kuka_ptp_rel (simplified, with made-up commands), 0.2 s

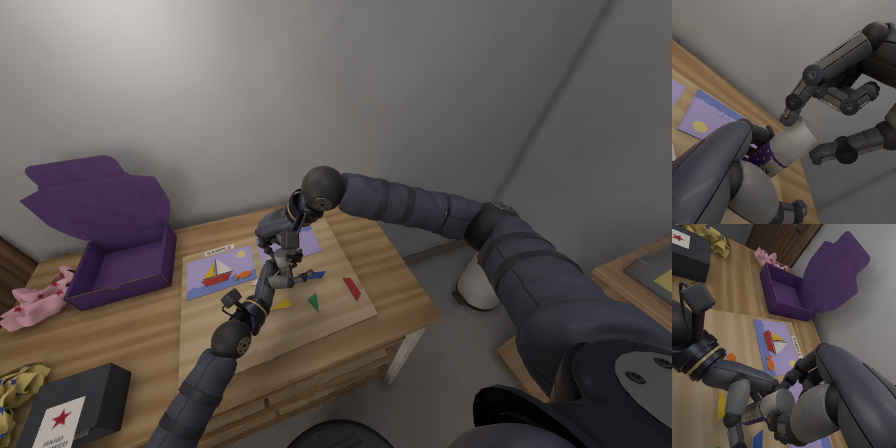R joints 66 33 -67 112 64 -70 18, 491 -15 194, 0 0 -100, 57 82 0, 14, tips 15 27 124, 15 66 126, 7 45 63, -10 43 56, -22 42 51. L joints 6 16 -37 104 31 -14 76, 501 -63 130, 17 -98 -6, -98 -18 5, 55, tips 15 -12 124, 21 -82 125, 4 -82 125, -12 -83 122, -27 -85 109. Torso joints 699. Base. Camera 128 -26 633, 67 -22 -71, -32 -95 0

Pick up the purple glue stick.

R: PTP_REL {A1 0.13, A2 -1.74, A3 -0.42, A4 -0.41, A5 -1.07, A6 -0.43, A7 1.25}
R: GRIP(0.0)
R: SET_middle({middle_x 0.0, middle_y -0.8, middle_z 2.7})
R: SET_ring({ring_x 0.0, ring_y -0.5, ring_z 1.0})
R: SET_little({little_x 0.1, little_y -0.1, little_z 1.0})
L: PTP_REL {A1 -0.01, A2 -0.09, A3 0.01, A4 -0.02, A5 -0.07, A6 -0.06, A7 -0.02}
L: GRIP(54.5)
